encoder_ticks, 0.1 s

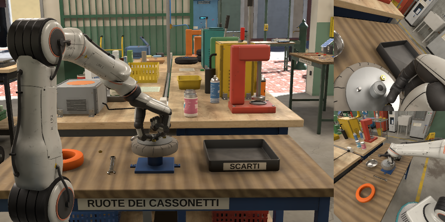R joints -18 0 113 -52 52 53, 606 93 111, 3 -2 -100, 90 -44 3, 0, tips 25 52 155, 26 80 157, 9 63 91, -14 60 82, -31 59 74. Torso joints 384. Base. Camera -445 -710 523, 80 56 -22, 57 -82 -2
1839,2043,3330,1452,2642,2650,0,25,52,155,26,80,157,9,63,91,-14,60,82,-31,59,74,384,0,0,2048

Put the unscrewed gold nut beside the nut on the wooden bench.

1842,2035,3334,1457,2636,2648,0,25,55,153,27,77,155,9,63,91,-14,60,82,-30,58,75,384,0,0,2048
